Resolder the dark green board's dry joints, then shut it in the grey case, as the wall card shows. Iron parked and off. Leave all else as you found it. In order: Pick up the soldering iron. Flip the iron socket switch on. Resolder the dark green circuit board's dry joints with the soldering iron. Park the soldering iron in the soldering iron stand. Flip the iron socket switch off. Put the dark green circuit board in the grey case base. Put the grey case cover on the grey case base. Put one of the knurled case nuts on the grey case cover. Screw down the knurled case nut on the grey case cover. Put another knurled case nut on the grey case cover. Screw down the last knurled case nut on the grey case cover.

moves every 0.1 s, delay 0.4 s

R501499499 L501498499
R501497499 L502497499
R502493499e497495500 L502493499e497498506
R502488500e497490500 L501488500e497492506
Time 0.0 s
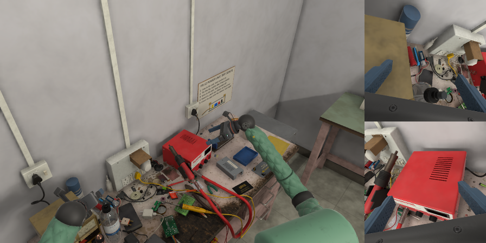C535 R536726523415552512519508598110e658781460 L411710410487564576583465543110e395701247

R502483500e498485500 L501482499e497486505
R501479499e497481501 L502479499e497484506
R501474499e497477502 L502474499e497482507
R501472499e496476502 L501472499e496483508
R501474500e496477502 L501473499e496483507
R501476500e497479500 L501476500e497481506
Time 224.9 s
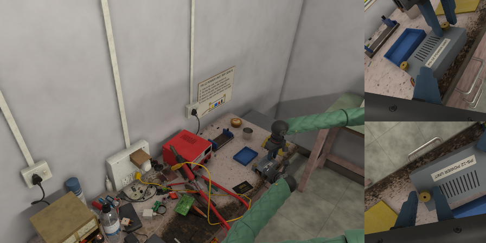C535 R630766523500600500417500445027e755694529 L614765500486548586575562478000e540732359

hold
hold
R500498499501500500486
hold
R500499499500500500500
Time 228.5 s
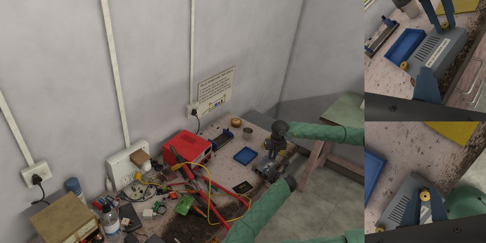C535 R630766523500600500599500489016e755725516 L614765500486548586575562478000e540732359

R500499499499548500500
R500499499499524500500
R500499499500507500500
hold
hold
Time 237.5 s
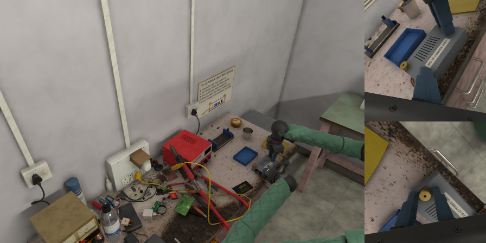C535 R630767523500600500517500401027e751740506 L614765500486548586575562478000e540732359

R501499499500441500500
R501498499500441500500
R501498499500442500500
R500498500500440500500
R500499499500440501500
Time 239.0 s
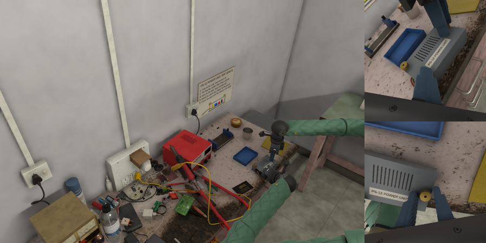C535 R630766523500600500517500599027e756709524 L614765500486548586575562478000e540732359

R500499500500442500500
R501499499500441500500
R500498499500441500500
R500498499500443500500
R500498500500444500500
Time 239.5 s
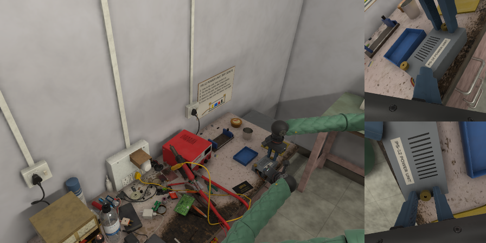C535 R630766523500600500422500562027e756701527 L614765500486548586575562478000e540732359

R501498500500444500500
R501499499500445500500
R500499499500445500500
R500499499500444500500
R500498500500455500500
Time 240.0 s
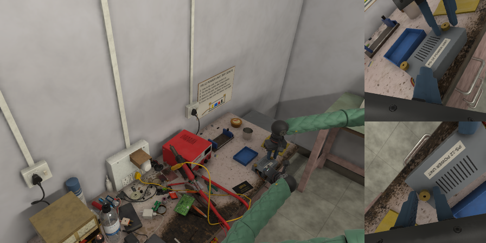C535 R630766523500600500407500463027e755694529 L614765500486548586575562478000e540732359

R500498499500478500500
hold
hold
hold
R501499499500500500482
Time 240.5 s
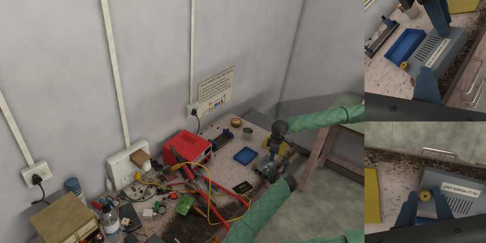C535 R630766523500600500467500406027e754690530 L614765500486548586575562478000e540732359

hold
R500499500
hold
hold
hold
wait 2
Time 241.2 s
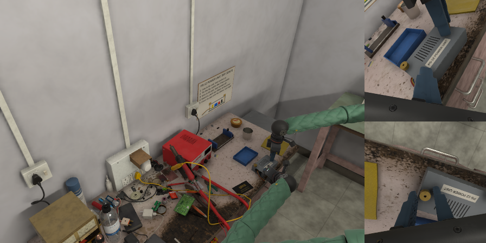C535 R630766523500600500472499404027e754690530 L614765500486548586575562478000e540732359

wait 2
R501499499500513500500
R501499499500534500500
R501499499500550500500
R500499499500554499500
R500499499500557499500
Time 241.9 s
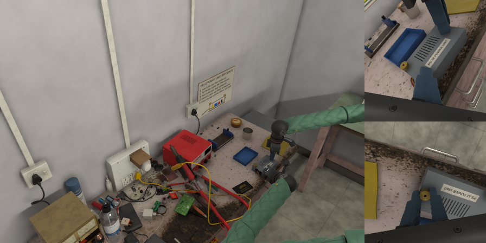C535 R630766523500600500471499404016e754690530 L614765500486548586575562478000e540732359

R500499499500557500500
R500499499500556500500
R500499499500558500500
R500499499500558500500
R500499499500558500500
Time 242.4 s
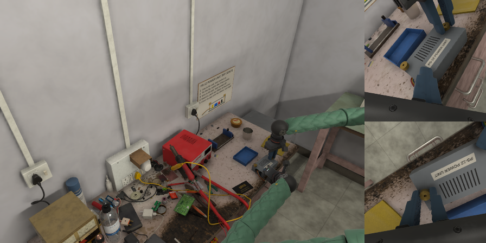C535 R630766523500600500404500474016e755696528 L614765500486548586575562478000e540732359

R500499499500559500500
R500499499500558500500
R500499499500558500500
R500499499500559500500
R500499499500558500500
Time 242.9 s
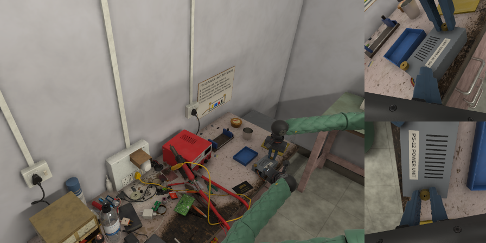C535 R630766523500600500430500572016e756703526 L614765500486548586575562478000e540732359

R499499499500558500500
R499499499500559500500
R500499499500559500500
R500499499500559500500
R500499499500560500500
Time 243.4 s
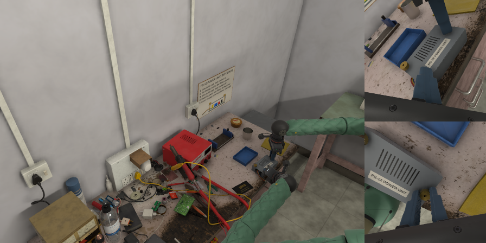C535 R630766523500600500517500599016e756710523 L614765501486548586575562478000e540732359

R500499499500560500500
R500499499500560500500
R500499499500558500500
R500499499500560500500
R500499499500559500500
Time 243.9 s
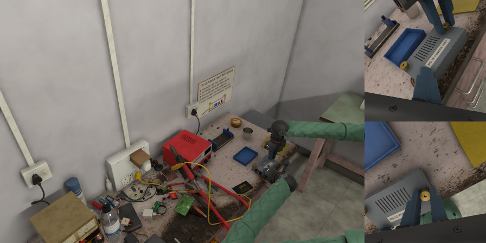C535 R630766523500600500595500532016e756719519 L614765501486548586575562478000e540732359

R500499499500555500500
R500499499500535500500
R500499499500514500500
hold
hold
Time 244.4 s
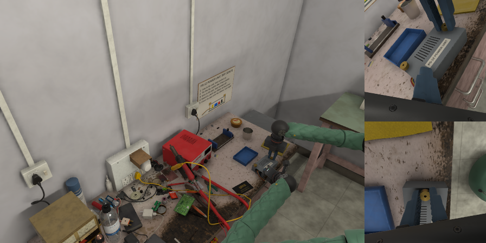C535 R630766523500600500575500433016e754730513 L614765501486548586575562478000e540732359

R500499499500501500534
hold
hold
hold
hold
hold
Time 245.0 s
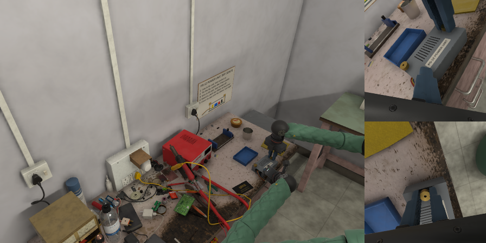C535 R630766523500600500558500419016e753733511 L614765501486548586575562478000e540732359

hold
R500497500 L500505498
R500495500 L500504497
R500490499 L500500495
R501484499 L501495493
R501478499 L501490491
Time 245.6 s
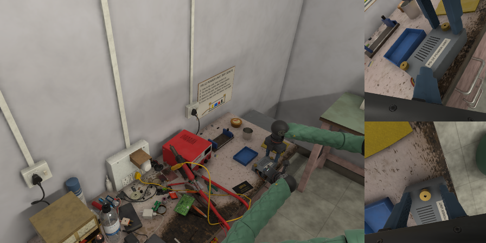C535 R630766523500600500558500419050e753734510 L614765500486548586575562478000e540732359

R501476499 L502486490
R500480498e496489507 L502485492
R501487499e498487508 L502489495
R501493500e498492505
Re497498501 L500498499
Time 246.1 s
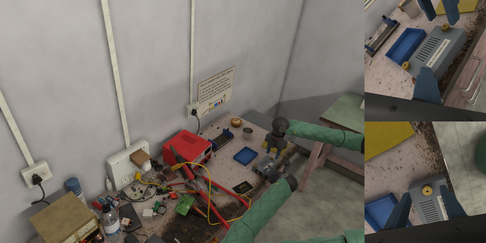C535 R630760524500600500558500419050e753732512 L614763498486550586576561477000e539730358

hold
hold
hold
hold
L500499499
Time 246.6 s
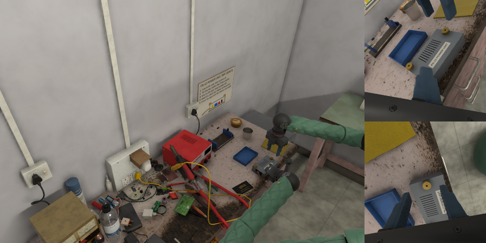C535 R630755523500600500558500419050e753727515 L615759497486550585576561477000e537728358

L499499499
hold
L500499499
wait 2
R503496499500496501500 L498496497500500500540
R506492499500490501500e505485509 L494492494500500500540
R510485499500483500500e510472516 L489486490500500500540
R514479499500477500500e511472514 L485481488500500500540
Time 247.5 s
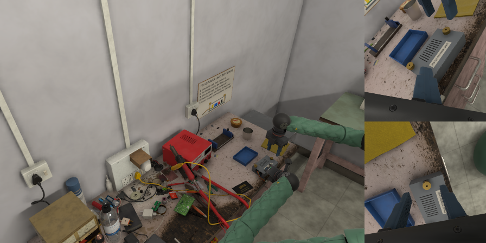C535 R630755523500600500558500419050e753727515 L614759496486550585576561477000e537728357

R518475499500471500500e516467515 L481476484500500500522
R520473499500467500500e518461516 L478474482
R521470500500465500500e518466513 L477473481
R521470499500464500500 L476472482
R520473499500467500500 L479475483
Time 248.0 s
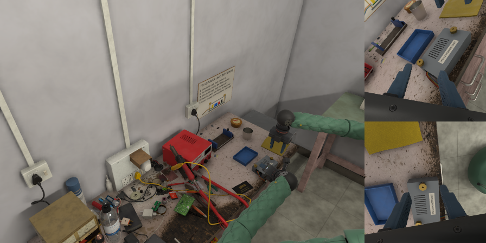C535 R635749523500600500578500438050e758718519 L609753492486550585576561477050e534724353

R517477500500473500500 L482479485
R512484500500481500500 L488484489
R508489500500488500500 L492490493
R504494499500494500500 L497495497
hold
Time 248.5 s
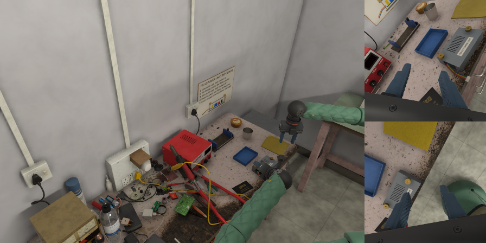C535 R646734523500600501600500498050e770701525 L597739482486550585576561477050e525710339

hold
hold
hold
hold
hold
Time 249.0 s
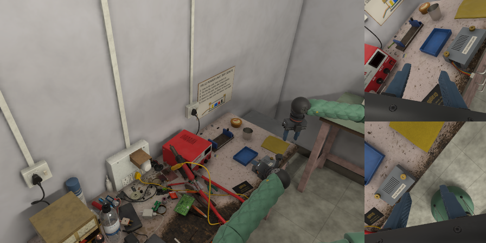C535 R648731523499600501600501510050e772699526 L594737481486550585576561477050e524707336

hold
hold
hold
hold
hold
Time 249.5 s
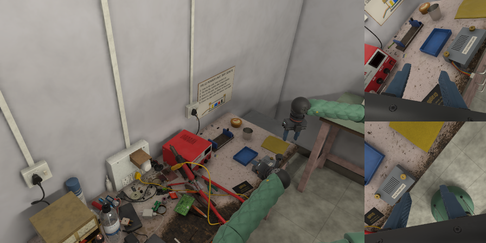C535 R648731523499600501600501510050e772699526 L594737481486550585576561477050e524707336

hold
hold
hold
hold
hold
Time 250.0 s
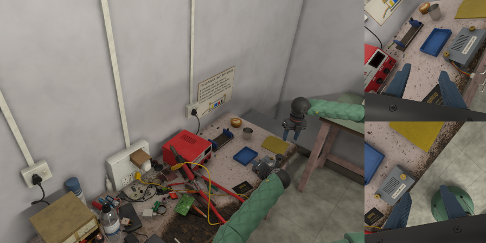C535 R648731523499600501600501510050e772699526 L594737481486550585576561477050e524707336

done
